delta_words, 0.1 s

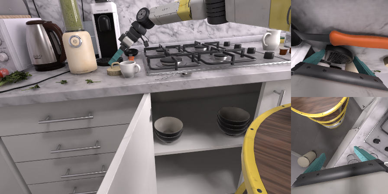R 691 -5 522, 0 100 0, -75 0 66, 110. L -181 189 882, -71 71 2, -2 0 -100, 110. Camera 1117, -3 43 90, 100 7 0

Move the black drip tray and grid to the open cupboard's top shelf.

R right 0 tipaway 0 L up 1 tipaway 0 close 5
